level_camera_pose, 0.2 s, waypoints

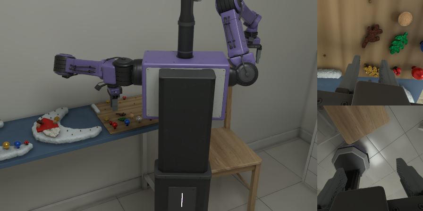R 465 584 1698, 0 100 0, 100 0 -2, 94. L -240 853 1688, -1 100 -2, 34 -1 -94, 37. Base. Camera 927, 0 45 89, 100 -1 0
R616646674500600500600500498094 L440713672499600498534499406037 B500500500

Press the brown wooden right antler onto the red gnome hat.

L451717676500600499528499404037
